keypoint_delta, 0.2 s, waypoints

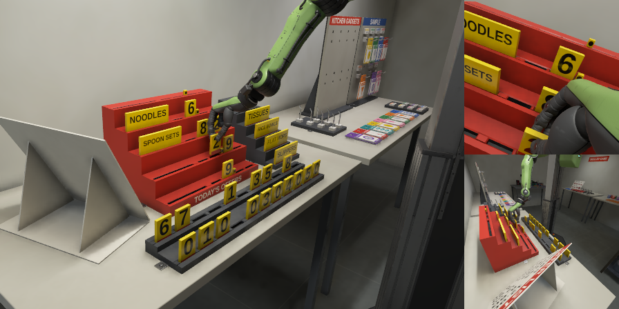R -24 376 1105, -22 96 -20, -78 -5 63, 3, tips 15 38 124, 23 56 125, 6 56 125, -10 44 55. Base. Camera 526, 2 36 93, 100 -7 0

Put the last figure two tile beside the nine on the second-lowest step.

R500507500497501502504501497t502513496i499493498m500494497r500500500 B500500500
